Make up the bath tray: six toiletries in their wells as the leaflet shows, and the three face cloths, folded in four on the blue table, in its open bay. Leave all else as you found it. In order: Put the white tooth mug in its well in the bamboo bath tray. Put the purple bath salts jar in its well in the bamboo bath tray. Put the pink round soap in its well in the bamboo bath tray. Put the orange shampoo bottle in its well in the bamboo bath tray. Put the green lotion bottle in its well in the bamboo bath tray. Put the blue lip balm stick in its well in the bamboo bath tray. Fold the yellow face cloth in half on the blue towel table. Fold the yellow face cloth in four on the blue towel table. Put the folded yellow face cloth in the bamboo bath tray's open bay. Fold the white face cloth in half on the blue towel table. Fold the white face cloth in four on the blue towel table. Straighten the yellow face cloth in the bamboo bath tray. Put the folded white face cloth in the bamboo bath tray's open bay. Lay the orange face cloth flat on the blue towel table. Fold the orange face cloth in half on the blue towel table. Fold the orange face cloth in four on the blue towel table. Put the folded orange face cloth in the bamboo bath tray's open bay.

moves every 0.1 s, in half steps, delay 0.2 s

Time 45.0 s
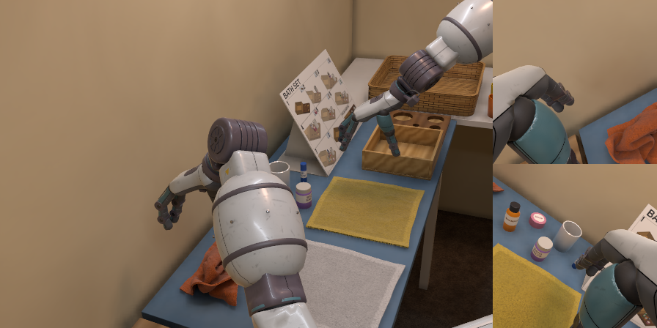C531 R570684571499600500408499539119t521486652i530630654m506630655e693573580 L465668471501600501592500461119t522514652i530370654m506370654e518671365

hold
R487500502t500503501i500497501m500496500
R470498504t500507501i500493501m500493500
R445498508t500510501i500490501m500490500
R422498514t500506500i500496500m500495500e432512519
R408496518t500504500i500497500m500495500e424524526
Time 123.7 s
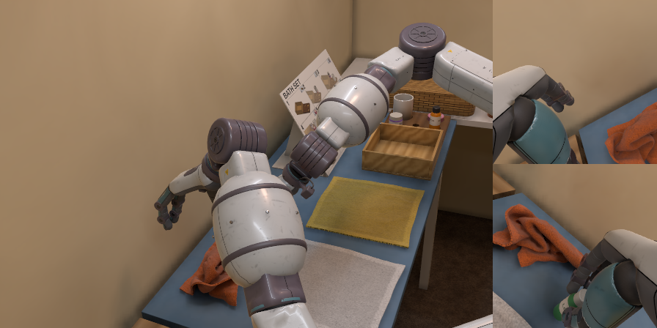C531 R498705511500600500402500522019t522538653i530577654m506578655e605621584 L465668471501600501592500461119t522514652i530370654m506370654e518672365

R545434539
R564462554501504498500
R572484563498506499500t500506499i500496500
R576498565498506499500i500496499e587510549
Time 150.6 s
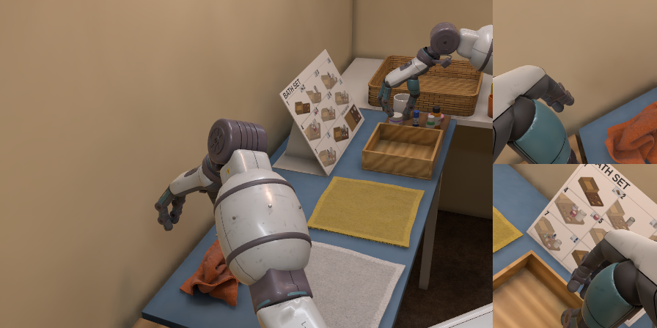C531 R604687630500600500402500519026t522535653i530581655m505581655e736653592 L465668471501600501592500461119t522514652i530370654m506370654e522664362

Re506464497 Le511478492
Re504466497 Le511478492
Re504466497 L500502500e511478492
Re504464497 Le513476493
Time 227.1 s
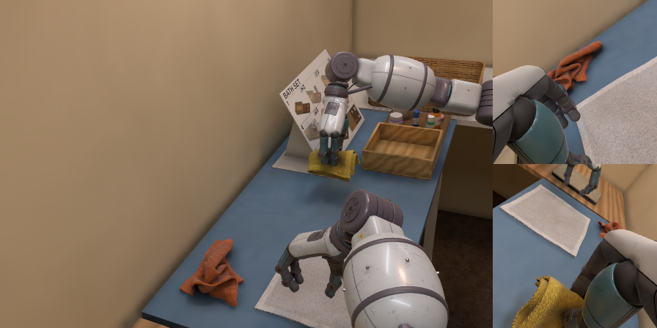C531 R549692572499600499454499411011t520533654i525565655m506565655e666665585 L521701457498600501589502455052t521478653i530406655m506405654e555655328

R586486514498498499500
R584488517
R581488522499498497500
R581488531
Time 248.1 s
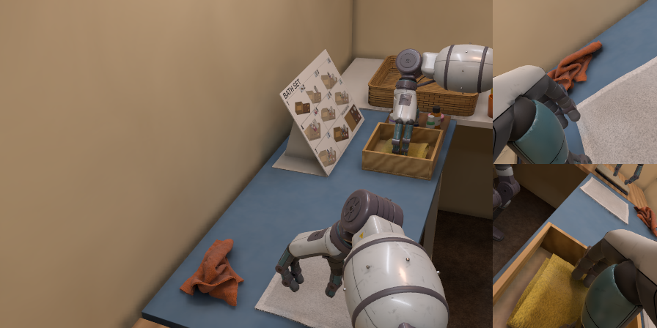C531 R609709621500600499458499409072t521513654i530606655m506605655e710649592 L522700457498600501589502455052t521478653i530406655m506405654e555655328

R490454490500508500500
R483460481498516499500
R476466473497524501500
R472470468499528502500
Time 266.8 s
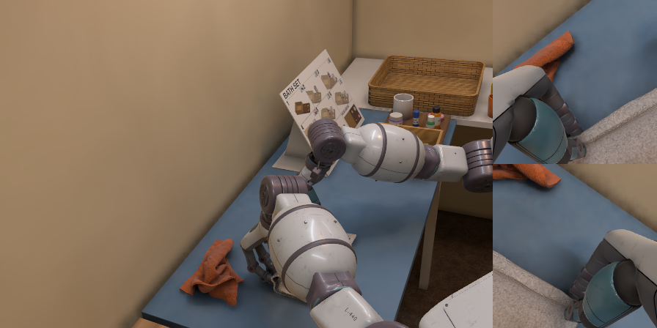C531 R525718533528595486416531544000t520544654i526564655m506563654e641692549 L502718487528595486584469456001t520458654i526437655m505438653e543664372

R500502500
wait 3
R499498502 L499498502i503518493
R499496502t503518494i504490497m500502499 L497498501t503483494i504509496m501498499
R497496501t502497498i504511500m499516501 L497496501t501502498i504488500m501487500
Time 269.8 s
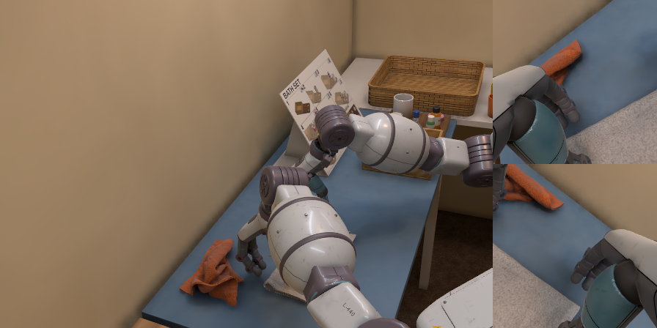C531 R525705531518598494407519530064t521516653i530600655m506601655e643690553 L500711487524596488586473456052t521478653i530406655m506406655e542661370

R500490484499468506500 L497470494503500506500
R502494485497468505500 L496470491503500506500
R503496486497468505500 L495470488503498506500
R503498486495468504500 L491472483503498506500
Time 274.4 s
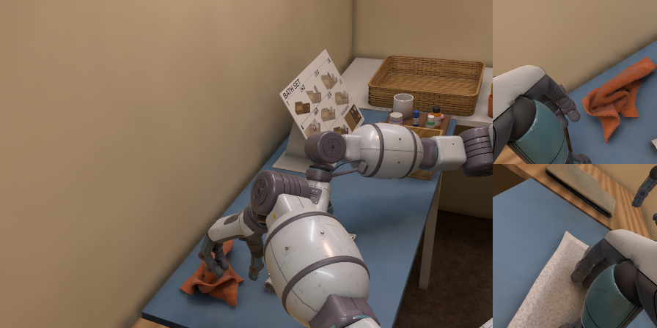C531 R527718506499600498454498411066t521515653i530601655m506601655e643687557 L482691462501600500592499461052t521478653i530406655m506406655e545652343

R500510500
R500510500
R500508500
R500508500
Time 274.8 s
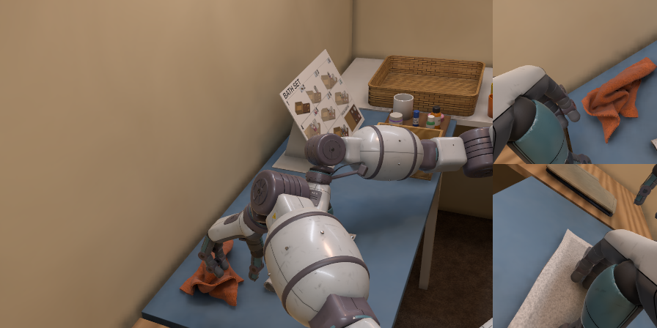C531 R527720506499600498454498411066t521515653i530601655m506601655e643687557 L482691462501600500592499461052t521478653i530406655m506406655e545652343

R500508500
R500508500
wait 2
Rt500505500i500497500m500496500
Rt500507500i500495500m500495500
Rm500495500
Ri500495500m500495500
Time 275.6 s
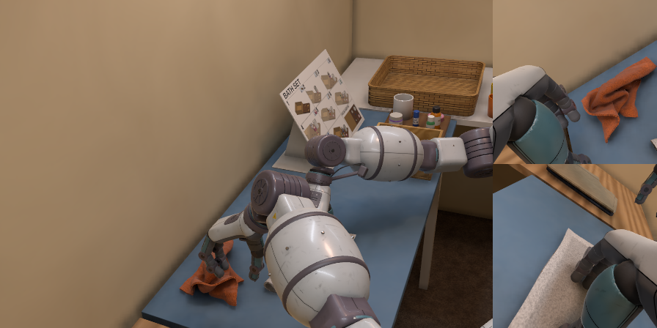C531 R527720506499600498454498411064t521516653i530600655m506600655e643687557 L482691462501600500592499461052t521478653i530406655m506406655e545652343

Rt501504500i500495500m500495500
Rt501504500i500494500m500495500
Rt501504500i500494500m500495500
Rt501505500i500494500m500495500
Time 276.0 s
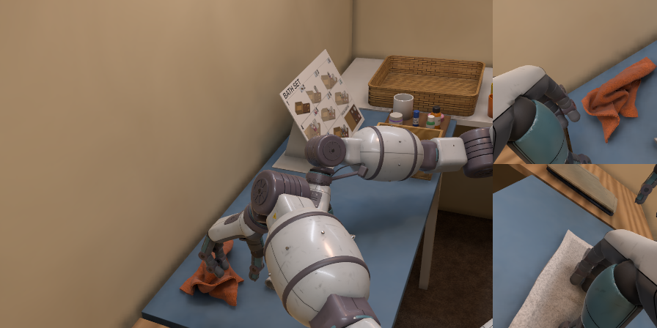C531 R527720506499600498454498411055t521519653i530594655m506594655e643687557 L482691462501600500592499461052t521478653i530406655m506406655e545652343

Ri500494500m500495500
Rt500505500i500494500m500495500
Rt500505500i500494500m500495500
Rt500505500i500493500m500495500
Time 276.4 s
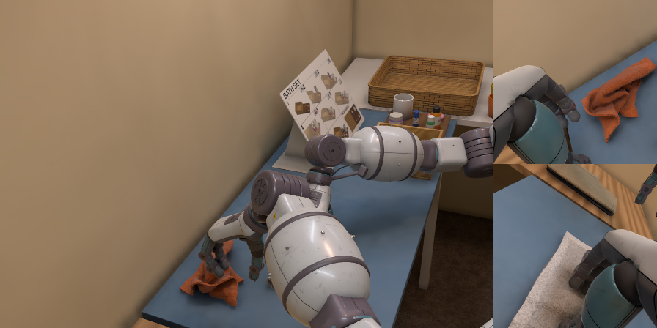C531 R527720506499600498454498411046t521522653i530587655m506588654e643687557 L482691462501600500592499461052t521478653i530406655m506406655e545652343

Rt500505500i500493500m500495500
Rt501506500i500493499m500495500
Rt501506500i500493499m500495500
Rt501506500i500494500m500495500
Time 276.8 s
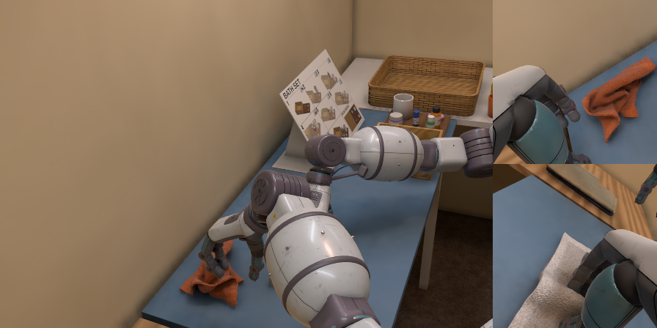C531 R527720506499600498454498411036t521525653i530580655m506582654e643687557 L482691462501600500592499461052t521478653i530406655m506406655e545652343

Rt500506500i500495500m500495500
Rt500507500i500495500m500496500
Rt500507500i500494500m500495501
Rt500507500i500494500
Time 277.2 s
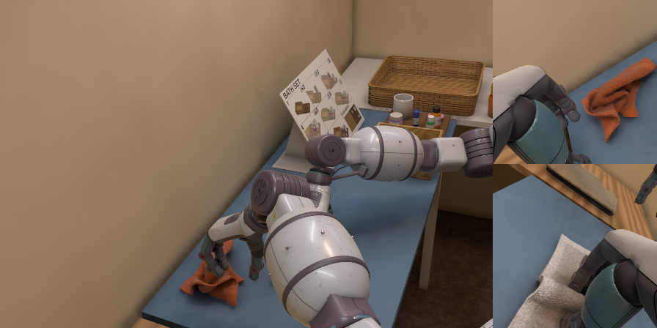C531 R527720506499600498454498411024t521530654i530573655m506575654e643687557 L482691462501600500592499461052t521478653i530406655m506406655e545652343

Rt501507500i500493500m500495500
R500508500t501508499i500493499m500494499
Rt501509499i500492498m500494499
Rt500503499i500495499m500495500
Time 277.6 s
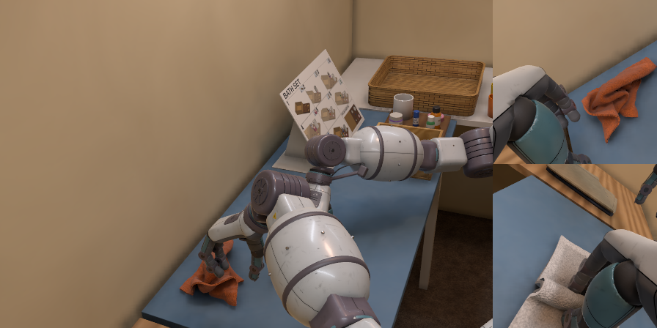C531 R527720506499600498454498411013t521536654i530568656m506570655e643687557 L482691462501600500592499461052t521478653i530406655m506406655e545652343

Ri500497499m500495500
Rm500495500
Rt501509498i500495498m500498499
Rt502518496i500489496m500497497
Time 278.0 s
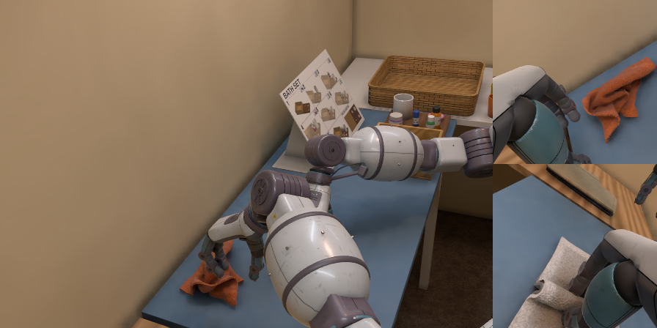C531 R527720506499600498455498411009t521535654i530565655m506565655e643687557 L482691462501600500592499461052t521478653i530406655m506406655e545652343

Rt503526493i499484494m500494496
Rt503528491i499482493m501493496
hold
Rt502527491m501493497
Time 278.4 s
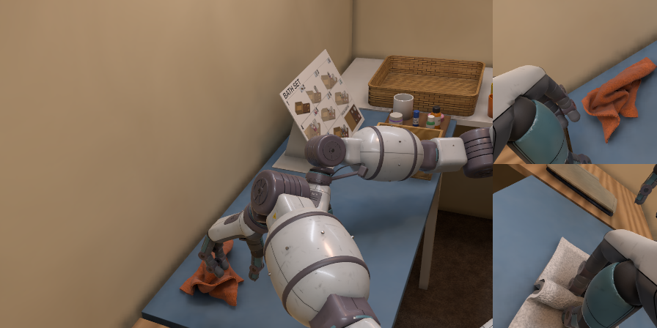C531 R527720506499600498454498411005t521538654i530564655m506564654e643687557 L482691462501600500592499461052t521478653i530406655m506406655e545652343

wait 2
R502510501t502527491i496483493m500493497
hold
R502508501t502528491m500492497
R500508500
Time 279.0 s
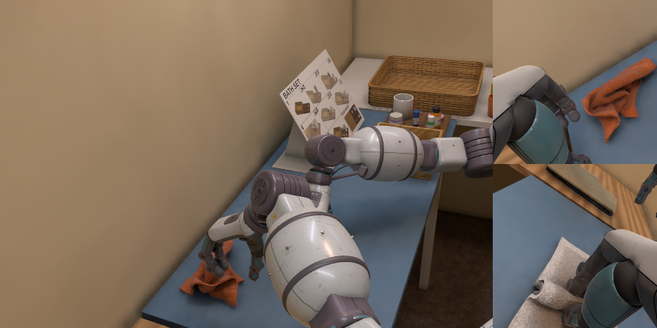C531 R527720506499600498454498411003t522538654i535561655m506563654e643687557 L482691462501600500592499461052t521478653i530406655m506406655e545652343

hold
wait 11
R500492500
R502482501
R501464503500502500500
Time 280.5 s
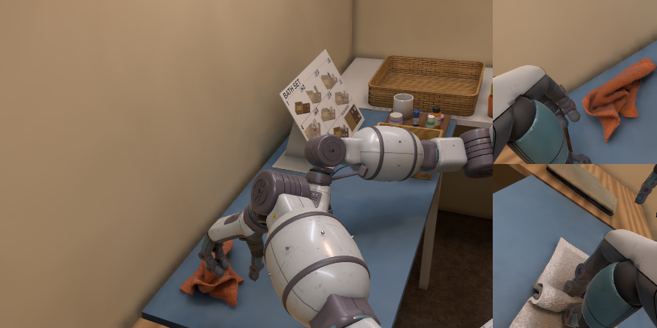C531 R527720506499600498454498411002t522538654i536560654m506563654e643687557 L482691462501600500592499461052t521478653i530406655m506406655e545652343

R500450500
R500436500500502500500
R500436500
R499436502501502498500
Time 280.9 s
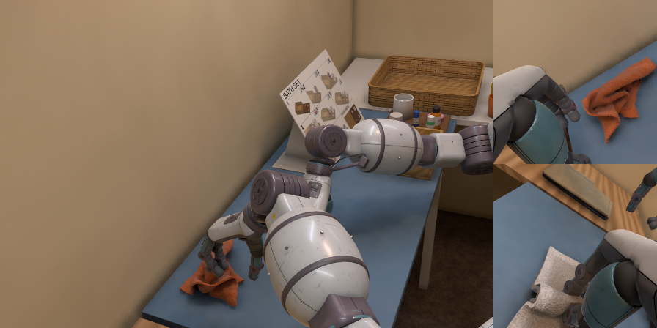C531 R527710506499600498453498412002t522539654i536560654m506563654e641685559 L482691462501600500592499461052t521478653i530406655m506406655e545652343

R499438502
R499438502
R499438502
R504440505501502498500
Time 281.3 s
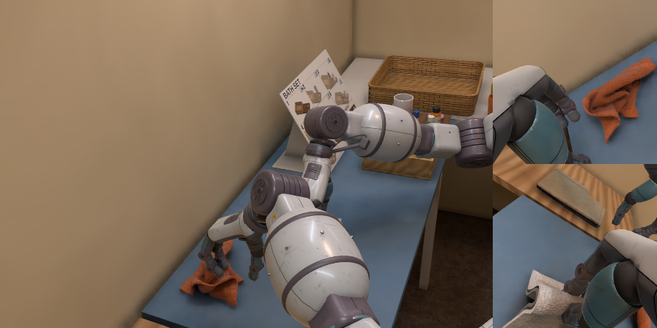C531 R527698506499600499452499412002t522539654i536560654m506563654e638680561 L482691462501600500592499461052t521478653i530406655m506406655e545652343

R509444509501504498500
R514458517501512498500
R517474523500520500500
R521488528500528500500
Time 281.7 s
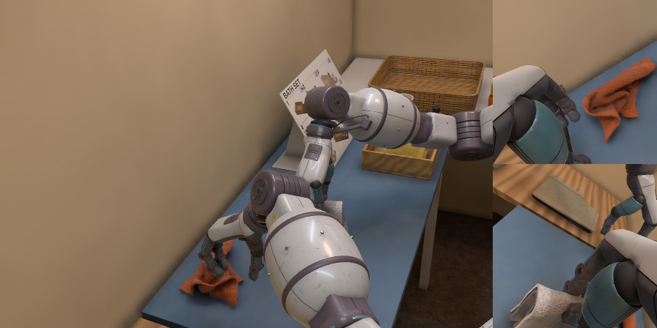C531 R528687508500600500449500414002t521539654i536560654m506563654e636677564 L482691462501600500592499461052t521478653i530406655m506406655e545652343

R526496531500532500500t503528491
R529500534500534500500m501492496
R530500537500534500500
R530500537500534500500t503528491
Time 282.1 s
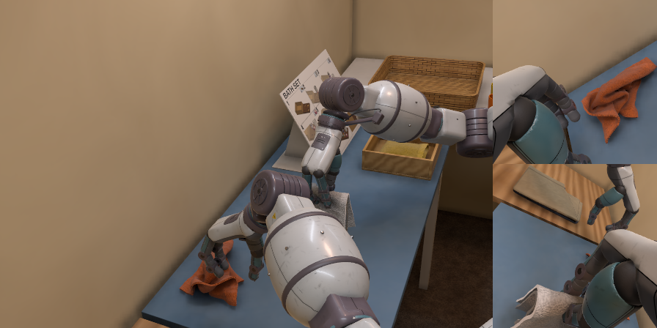C531 R533685514500600500432500427002t521539654i536560654m506563654e645678568 L482691462501600500592499461052t521478653i530406655m506406655e545652343

R530500537500534500500
R530500537500534500500
R530500537500534500500
R530500537501534498500
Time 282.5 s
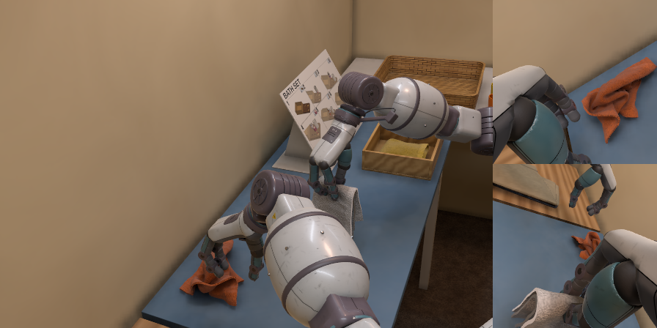C531 R539685522499600500416499445001t520539654i536559654m506563655e656679571 L482691462501600500592499461052t521478653i530406655m506406655e545652343

R531500538501534498500
R531502538500534500500i493487494
R529500539500534500500
R530500537500532500500
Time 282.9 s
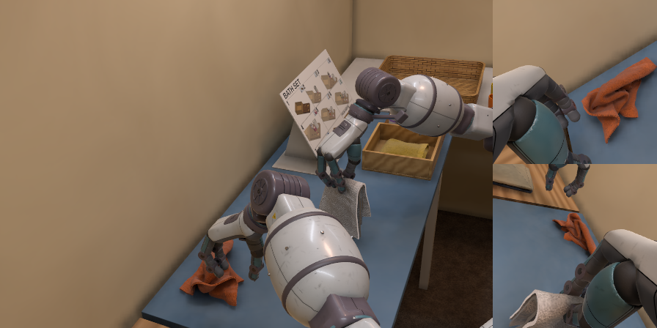C531 R545685530500600500406499467001t519540654i536559654m506563655e666679574 L482691462501600500592499461052t521478653i530406655m506406655e545652343

R530498537501532498500i494485493
R530502537501534498500
R530500537500534500500i496484493
R530500537500534500500i499482492e536508497
